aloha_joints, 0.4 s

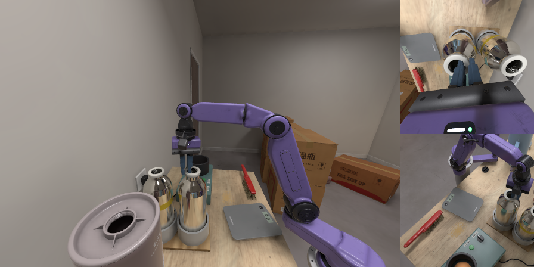R joints 1 -42 19 69 1 91 68, 428 256 308, 0 3 -100, 46 89 3, 12. Camera 54 482 574, 76 -59 -28, -62 -79 0
[0.025, -0.740, 0.333, 1.198, 0.017, 1.590, 1.191, 0.13]

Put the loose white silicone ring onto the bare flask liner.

[0.023, -0.738, 0.336, 1.193, 0.016, 1.596, 1.191, 0.38]
